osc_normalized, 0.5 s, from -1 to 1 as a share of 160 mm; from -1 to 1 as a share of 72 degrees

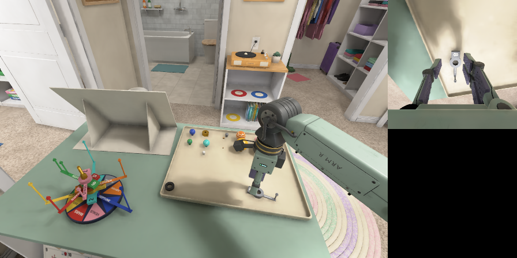R 564 -219 70, 0 1 -100, 88 -47 0, 48. Base. Camera 242 -6 533, 79 -6 -61, -7 -100 0

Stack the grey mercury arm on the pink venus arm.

[-0.010, -0.111, -0.073, 0.003, 0.001, 0.000, 0.20, 0.000, 0.000, 0.000]
